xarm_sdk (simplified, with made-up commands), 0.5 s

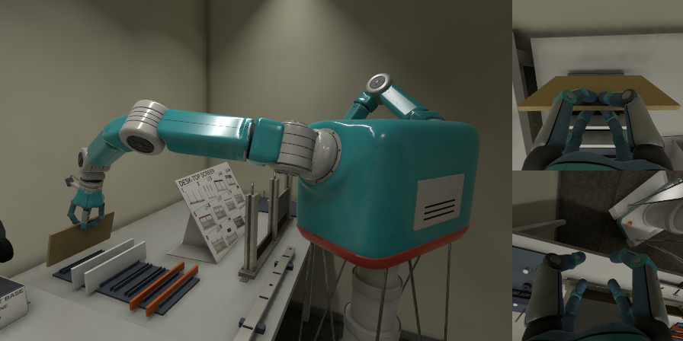R 382 -197 148, 0 0 -100, -16 99 0, 49, tips 0 -31 123, 32 0 123, 0 31 123, -31 0 123. L 539 669 137, 23 19 -95, 97 -16 21, 10, tips 0 12 121, 12 0 120, 0 -11 121, -11 0 121. Base. Camera -404 637 477, 84 -51 -19, -51 -86 3
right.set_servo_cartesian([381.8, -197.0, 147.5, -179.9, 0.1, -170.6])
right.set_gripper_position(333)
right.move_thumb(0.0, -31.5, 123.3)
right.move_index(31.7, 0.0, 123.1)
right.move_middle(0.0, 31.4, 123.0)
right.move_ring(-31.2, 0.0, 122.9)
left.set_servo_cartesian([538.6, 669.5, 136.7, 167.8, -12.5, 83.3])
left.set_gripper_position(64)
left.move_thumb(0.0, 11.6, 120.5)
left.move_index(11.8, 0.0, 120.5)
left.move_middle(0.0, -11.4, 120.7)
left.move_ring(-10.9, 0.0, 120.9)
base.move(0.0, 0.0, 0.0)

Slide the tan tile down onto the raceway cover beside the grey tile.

right.set_servo_cartesian([381.7, -197.2, 147.5, -179.9, 0.2, -170.6])
right.move_thumb(0.0, -31.8, 123.2)
right.move_index(31.8, 0.0, 123.1)
right.move_middle(0.0, 31.5, 122.9)
right.move_ring(-31.3, 0.0, 122.8)
left.set_servo_cartesian([510.4, 598.9, 219.1, 169.3, -11.0, 83.5])
left.set_gripper_position(1)
left.move_thumb(0.0, -0.4, 113.5)
left.move_index(-8.2, -1.0, 107.5)
left.move_middle(0.0, 9.4, 106.5)
left.move_ring(10.1, -1.0, 106.9)
